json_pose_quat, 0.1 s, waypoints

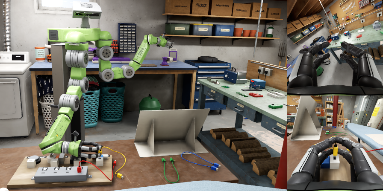R 381 -523 104, 94 33 -8, 34 -94 8, 0, tips 19 -3 146, 18 6 146, -18 11 145, -18 -11 145. L 495 640 586, 54 83 -10, 71 -52 -48, 29, tips 18 23 147, 18 -23 146, -18 -23 146, -18 23 146. Base. Camera 916 -1625 726, -26 93 -26, 96 28 4
{"right": {"position": [0.381, -0.523, 0.104], "rotation": [0.086, -0.718, -0.155, -0.673], "gripper": 0.000, "thumb": [0.019, -0.003, 0.146], "index": [0.018, 0.006, 0.146], "middle": [-0.018, 0.011, 0.145], "ring": [-0.018, -0.011, 0.145]}, "left": {"position": [0.495, 0.640, 0.586], "rotation": [0.456, -0.720, -0.182, -0.491], "gripper": 0.029, "thumb": [0.018, 0.023, 0.147], "index": [0.018, -0.023, 0.146], "middle": [-0.018, -0.023, 0.146], "ring": [-0.018, 0.023, 0.146]}, "base": [0.000, 0.000, 0.000]}

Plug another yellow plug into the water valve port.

{"right": {"position": [0.381, -0.522, 0.100], "rotation": [0.095, -0.712, -0.158, -0.678], "thumb": [0.018, 0.029, 0.124], "index": [0.018, -0.035, 0.115], "middle": [-0.018, -0.030, 0.117], "ring": [-0.018, 0.030, 0.117]}}
